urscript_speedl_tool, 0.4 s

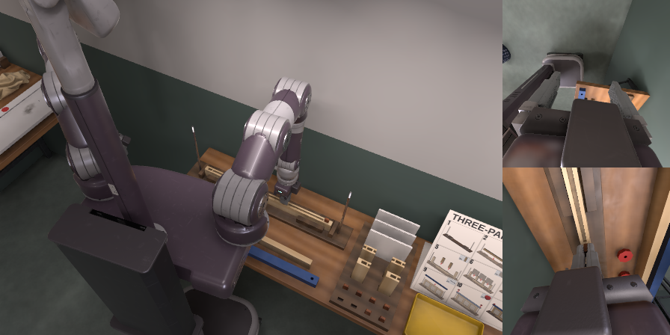R 101 1195 808, 0 100 1, -49 1 -87, 7. L -493 1073 891, 0 100 -1, 49 1 87, 94. Base. Camera 1276, -1 78 62, 100 2 0

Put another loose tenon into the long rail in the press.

speedl(in_tool([0.000, 0.001, 0.016, 0.00, 0.00, 0.00]), a=5) # right
rq_move(255) # right
speedl(in_tool([0.000, 0.000, 0.000, 0.00, 0.00, 0.00]), a=5) # left
rq_move(0) # left
set_base([0.000, 0.000, 0.000])
